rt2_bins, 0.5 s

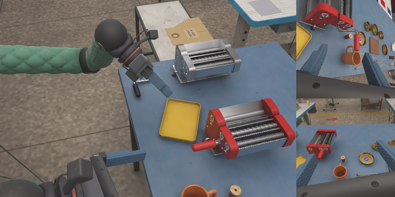R 544 -506 1167, 96 1 -30, 5 -99 13, 110. L 706 -210 1042, 50 -65 -58, -27 -75 61, 66. Camera 458 -715 1609, 25 64 -73, 93 -37 -1

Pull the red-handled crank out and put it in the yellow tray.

0 128 128 128 128 128 128 0 155 61 110 115 164 140 103
